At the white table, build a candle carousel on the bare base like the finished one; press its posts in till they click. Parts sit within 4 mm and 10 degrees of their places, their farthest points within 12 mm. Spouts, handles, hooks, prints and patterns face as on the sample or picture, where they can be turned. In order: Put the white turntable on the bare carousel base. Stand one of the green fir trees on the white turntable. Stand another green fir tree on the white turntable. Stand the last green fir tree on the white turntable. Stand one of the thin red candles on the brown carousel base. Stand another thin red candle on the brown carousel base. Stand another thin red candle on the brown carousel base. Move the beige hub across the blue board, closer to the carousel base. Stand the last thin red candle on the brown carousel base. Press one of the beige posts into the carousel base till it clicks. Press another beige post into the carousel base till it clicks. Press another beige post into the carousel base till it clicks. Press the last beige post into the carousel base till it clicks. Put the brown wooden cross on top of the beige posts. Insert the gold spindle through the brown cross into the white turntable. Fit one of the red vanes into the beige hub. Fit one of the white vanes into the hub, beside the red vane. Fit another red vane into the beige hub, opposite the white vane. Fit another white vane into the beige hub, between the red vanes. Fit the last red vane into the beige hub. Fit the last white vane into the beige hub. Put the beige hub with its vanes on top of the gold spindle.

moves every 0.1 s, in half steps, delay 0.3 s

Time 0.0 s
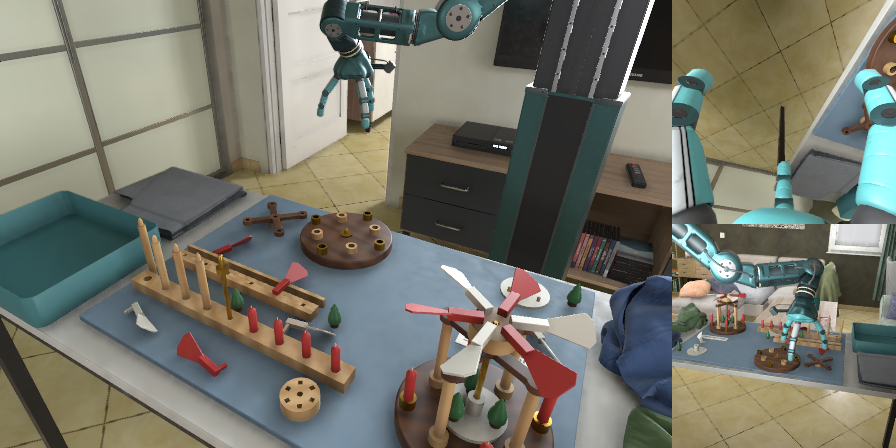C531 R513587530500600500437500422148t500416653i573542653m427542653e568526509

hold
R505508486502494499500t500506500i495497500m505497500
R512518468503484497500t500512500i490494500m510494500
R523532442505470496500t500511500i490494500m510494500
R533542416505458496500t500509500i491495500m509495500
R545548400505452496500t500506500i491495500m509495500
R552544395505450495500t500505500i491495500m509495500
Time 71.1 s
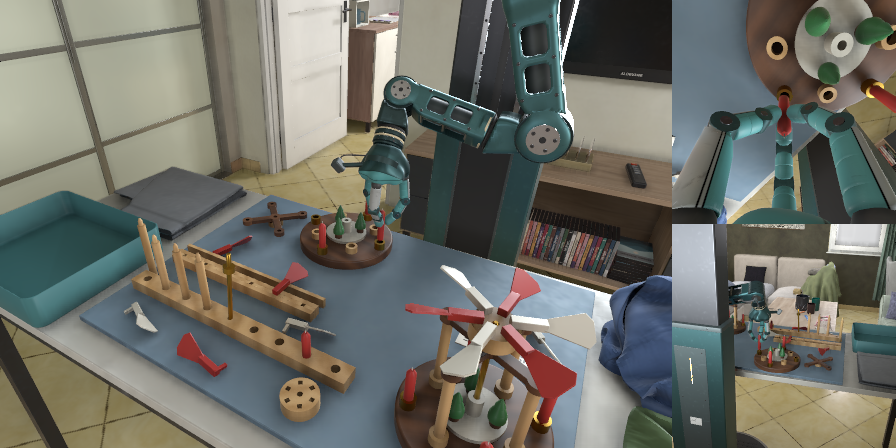C531 R527615443500600499544500590008t500488652i511506652m489506652e594565431

R500506500502500501500i481490488
R499510498i481491488
R499510498i481491488
R500508500i481491488
R500508500i481491488
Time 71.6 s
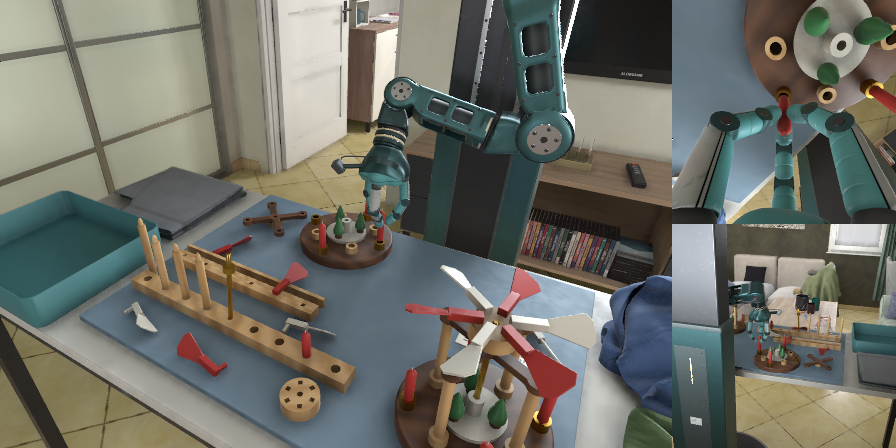C531 R527616442500600501544499590008t500488652i511506652m489506652e595564432

R500506500i481491488
R500504500i481491488
Ri481491488
Ri481491488m520490488
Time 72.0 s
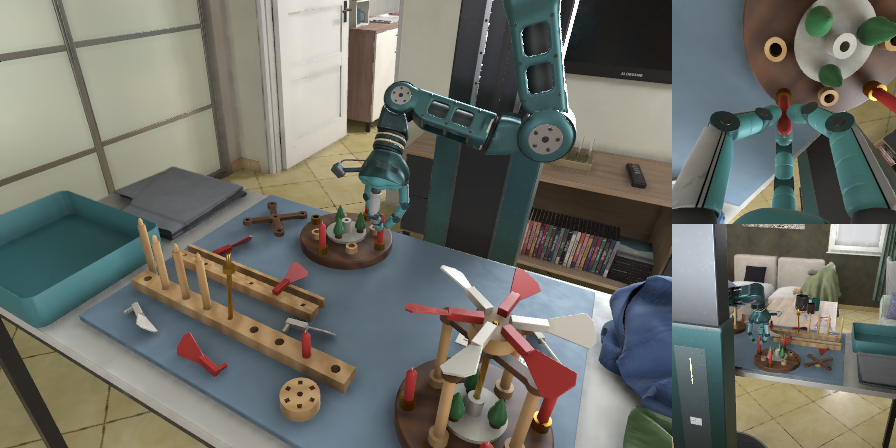C531 R527618442500600501544499590008t500488652i511506652m489506652e595564432

Ri481491488m520490488
R500502500t500516491i477488485m523488484
R500504500501500502500t500525483i466482472m534481471
R502508499499500504500t500529480i463480466m537479466
R502514499t500529480i463480466m537479466
R500520500i463480466
R500522500i463480466
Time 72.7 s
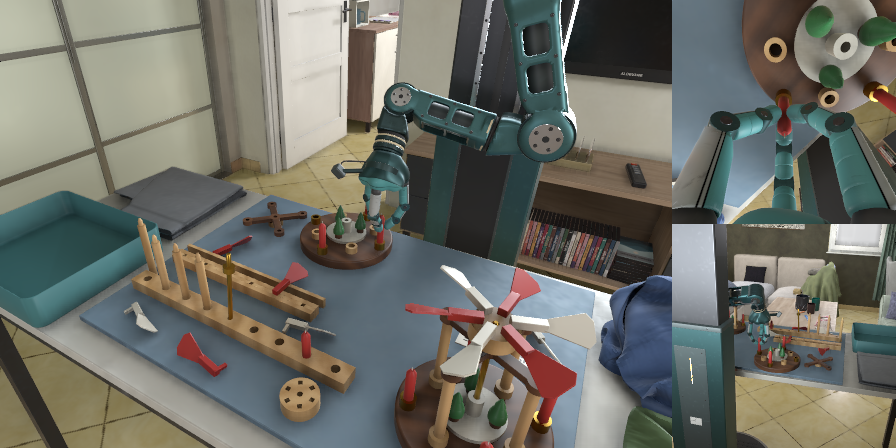C531 R527618442499600501544500590007t500489651i510506652m489506652e596564431

R500518500i463480466
R500514500i463480466m537480466
Ri463480466m537480466
hold
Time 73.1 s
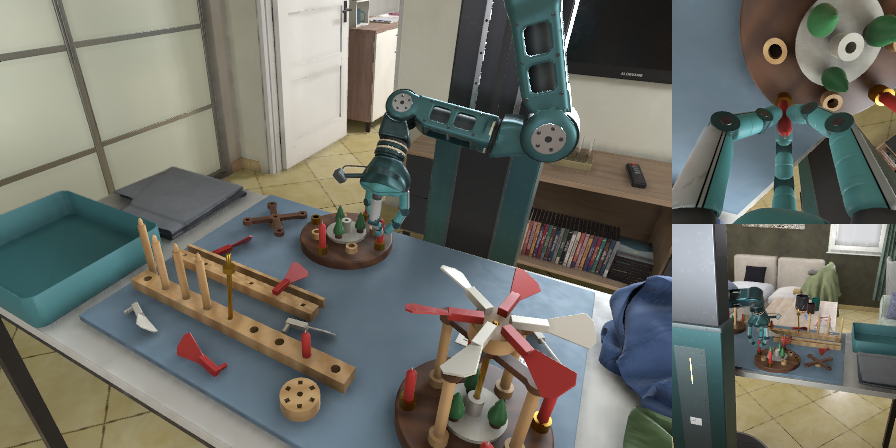C531 R527621442498600500544501590007t500489651i510506651m490506651e596564430

hold
R500506500t500515491i479488486m521488486
R502502499t500499500i499500500m501500500
R502502499i501500500m499500500
R500502500t500499500
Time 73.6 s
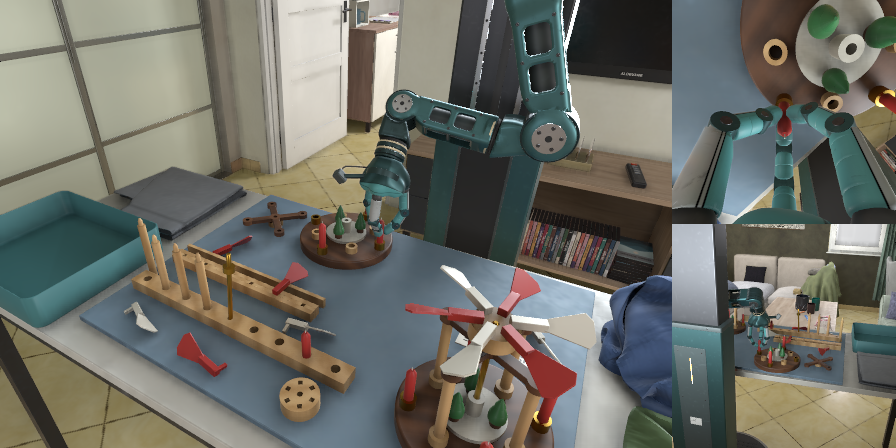C531 R527621442498600500544501590007t500489651i510506652m490506651e596564431

R500502500t500499499i501501499m499501499
R500498500t500498500i501501500m498501500
R500476500t500490500i508505500m492505500
R500452500t500484501i514508500m487508500
R497444497t500481501i516509500m484509500
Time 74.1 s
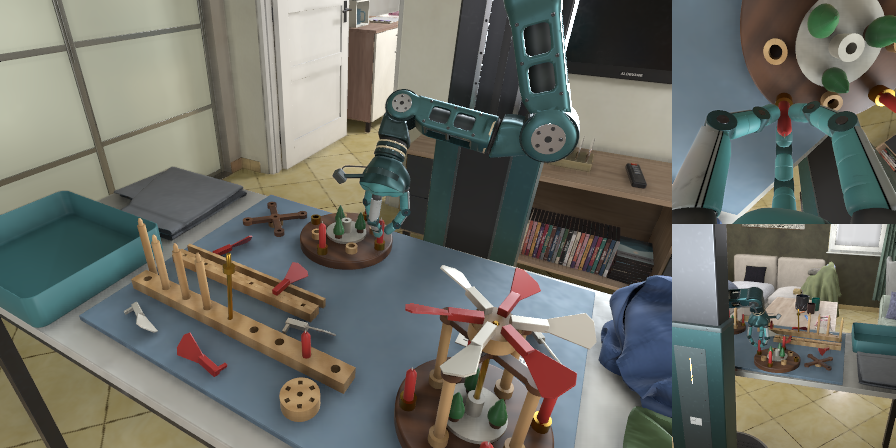C531 R527621442498600500544501590013t500486651i513508652m487508652e596564430

R494450487499500502500t500481501i517510501m483510501
R482470465500498506500t500483501i516509501m484509501
R470490442498496509500t500489500
R456504421498492509500
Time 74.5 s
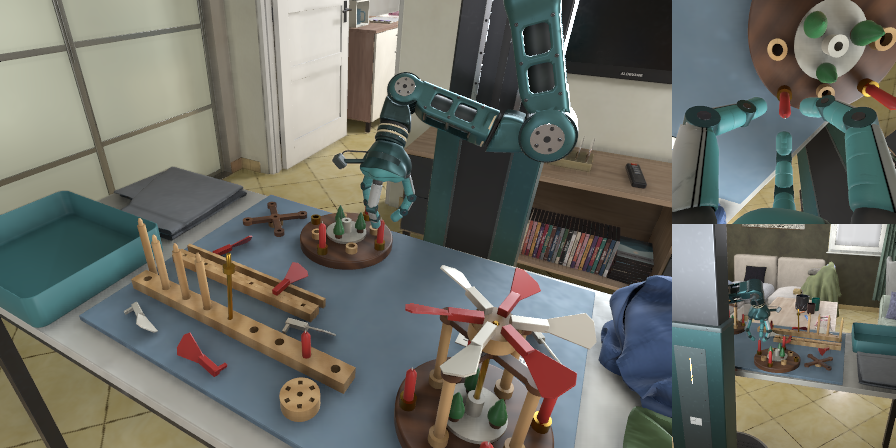C531 R526611441497600500544501590051t500465652i529517652m471517652e596564431

R447510405496490509500
R440510394494492510500
R438510388489498511500
R436510387484506511500
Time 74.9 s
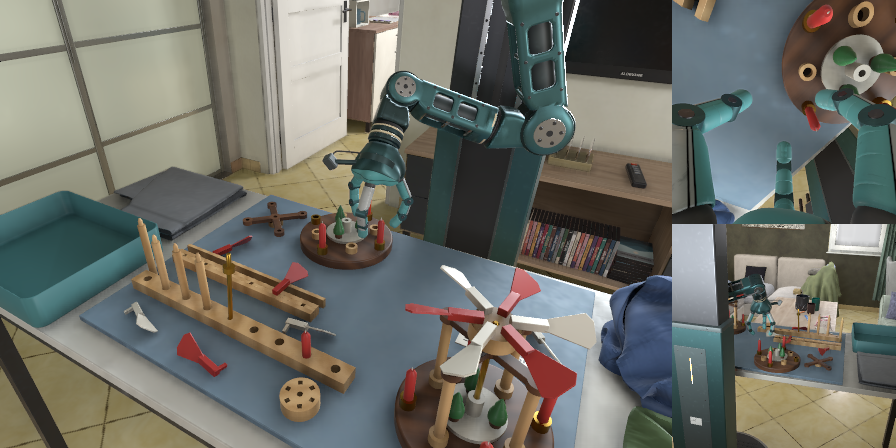C531 R518610426491600499539504592074t500454652i539523653m461523653e595565444

R436510389484510509500
R436510389487510506500
R438510386490506501500
R441512383495504495500
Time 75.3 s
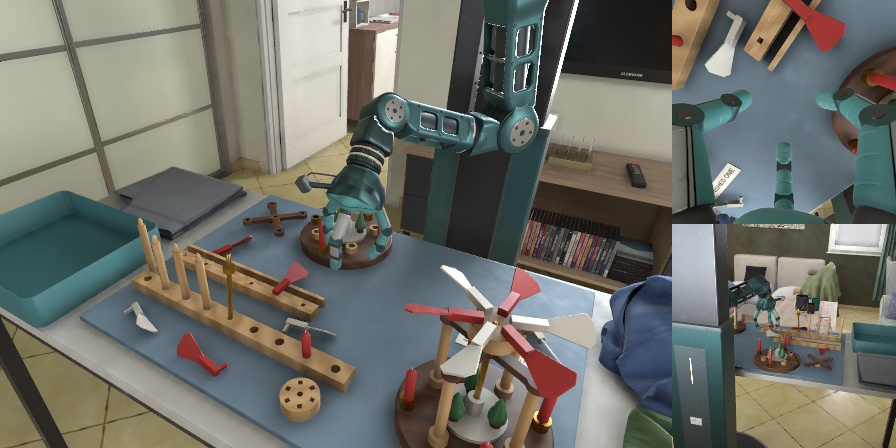C531 R505612402485598491541514590075t500454652i540523653m461523653e581569449

R447518382498504492500
R459528381503504489500
R474536381509502487500
R486538390513500486500
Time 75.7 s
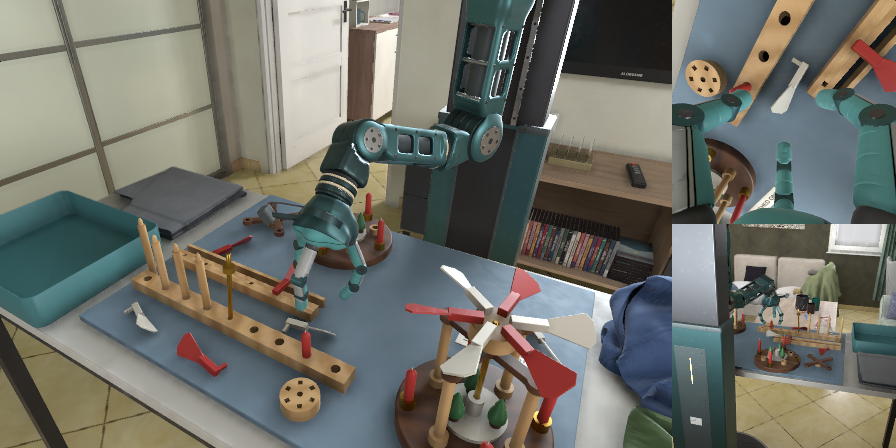C531 R493615377487598488545517588075t500454652i540523653m461523653e561569439

R498536403515498488500
R503526429512500491500
R504516455507500494500
R503508481
